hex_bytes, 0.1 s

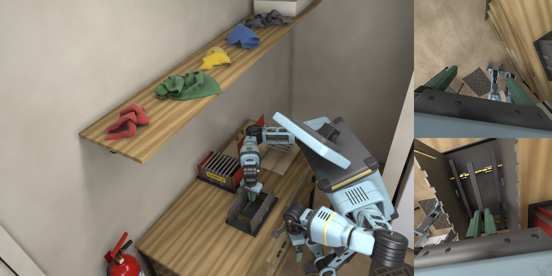R 67 1346 1139, 0 100 0, -82 0 57, 9. L 198 1189 734, 0 100 0, -11 0 99, 110. Base. Camera 2275, -8 62 78, 99 14 0

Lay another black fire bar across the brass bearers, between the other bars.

8547B5885800800800FFF800800800800800800000800800800
